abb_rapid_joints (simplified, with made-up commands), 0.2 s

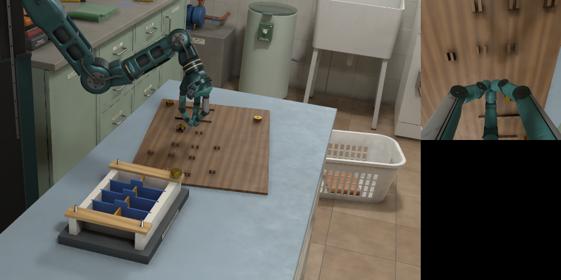R joints -47 27 95 -29 -93 -141, 446 309 69, 0 0 -100, -100 2 0, 0, tips 0 -8 153, 7 4 153, -7 4 153. Torso joints 700. Base. Camera 1449 -982 800, -53 73 -44, 79 61 8
MoveAbsJ [-46.5,27.5,95.2,-28.5,-92.7,-141.4], v10, fine, tool0;
g_MoveTo 0.0;
Set_thumb [0.0,-7.5,153.3];
Set_index [6.7,3.9,153.5];
Set_middle [-6.9,4.0,153.2];
Set_torso [700.2];
Set_base [0.0,0.0,0.0];

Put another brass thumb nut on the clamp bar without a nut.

MoveAbsJ [-51.9,25.5,99.1,-30.2,-95.7,-140.0], v300, fine, tool0;
g_MoveTo 20.3;
Set_thumb [0.0,-23.2,152.2];
Set_index [19.3,10.9,152.4];
Set_middle [-19.0,11.0,152.1];
